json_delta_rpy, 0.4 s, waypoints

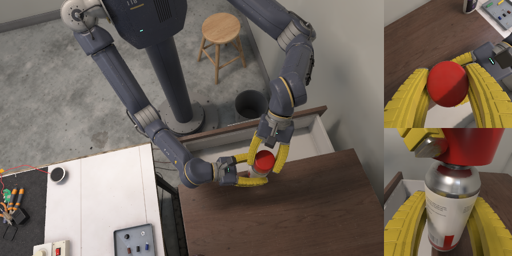R 757 88 258, 35 91 -23, 93 -36 0, 63. L 759 74 365, 45 -46 -77, -71 -71 0, 57. Camera 863 -124 1118, -39 7 -92, 44 89 -12

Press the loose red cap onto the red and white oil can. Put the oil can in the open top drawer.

{"right": {"position": {"x": 0.0, "y": -0.1, "z": 0.5}, "grip": 0.48}, "left": {"position": {"x": 0.2, "y": -1.0, "z": -28.6}, "rotation": {"roll": -0.1, "pitch": -0.2, "yaw": 0.0}, "grip": 0.45}}
